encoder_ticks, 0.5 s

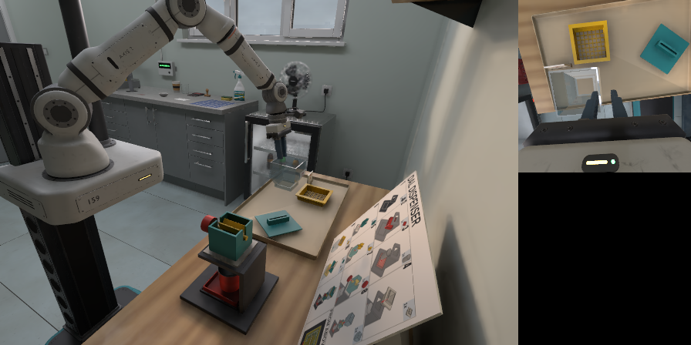R joints -56 46 87 -17 42 71, 448 501 982, 22 -3 -98, -4 -100 2, 22. Torso joints 608. Base. Camera 791 -349 1322, -42 81 -42, 88 47 4
1408,2574,3040,1853,2529,2855,22,608,0,0,2048

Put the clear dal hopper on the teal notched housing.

1409,2594,3016,1871,2519,2844,19,608,0,0,2048
